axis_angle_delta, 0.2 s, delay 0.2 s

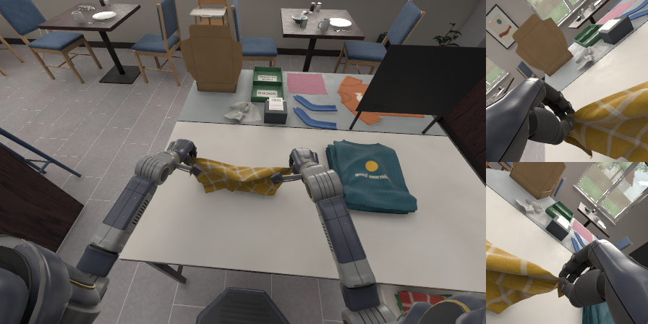R 540 -131 992, 31 2 -95, 95 7 31, 0, tips 15 44 121, 21 56 125, 4 57 124, -13 53 122, -28 55 109. L 573 241 963, 32 -3 -95, -94 9 -33, 0, tips 16 -44 122, 21 -57 125, 5 -55 125, -12 -51 122, -28 -53 109. Base. Head 5 52. Camera 108 7 1560, 61 5 -79, 9 -100 0

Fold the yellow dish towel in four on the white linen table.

right position: 0.3 0.7 -3.0; rotation: 0.17 0.99 0.00 1.9; gripper: 0.0; thumb: 0.2 1.2 -0.5; index: -0.1 -1.0 -0.4; middle: 0.0 -0.4 -0.2; ring: 0.0 0.0 0.0; little: 0.0 0.0 0.0
left position: 3.9 0.0 -3.4; rotation: 0.07 0.99 0.13 2.7; gripper: 0.0; thumb: 0.2 -1.3 -0.6; index: -0.1 1.2 -0.5; middle: 0.0 0.4 -0.2; ring: 0.0 -0.1 0.0; little: 0.0 0.0 0.0
base: 0.0 0.0 0.0
